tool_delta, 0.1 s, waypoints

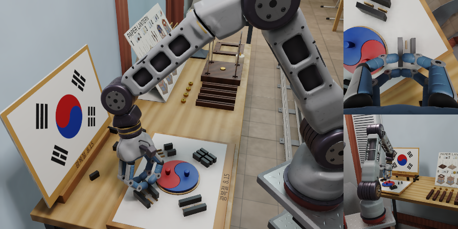R -70 625 588, 20 96 -21, -75 0 -67, 4, tips 18 -10 131, 18 10 131, -18 6 130, -18 -6 130. Base. Camera 666, 0 57 82, 100 0 0

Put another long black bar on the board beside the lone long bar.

R500501501499501500496t500504498i500495497m500495497r500505497 B500500500
